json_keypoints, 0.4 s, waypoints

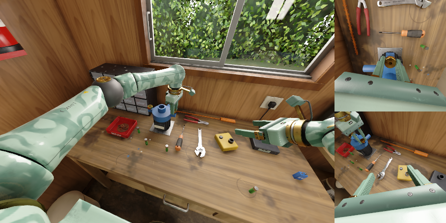R 486 -187 251, 56 51 -65, 67 -74 0, 90. L 601 130 162, 0 0 -100, -98 21 0, 29. Base. Head 17 41. Camera 129 25 576, 72 22 -66, 29 -96 0
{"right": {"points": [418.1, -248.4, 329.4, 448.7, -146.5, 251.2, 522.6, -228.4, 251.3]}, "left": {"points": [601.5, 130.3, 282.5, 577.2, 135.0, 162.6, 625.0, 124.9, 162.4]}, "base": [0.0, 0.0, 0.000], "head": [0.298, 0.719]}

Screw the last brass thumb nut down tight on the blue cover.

{"left": {"points": [601.6, 129.9, 281.1, 592.8, 145.8, 161.2, 609.4, 114.2, 161.0]}}
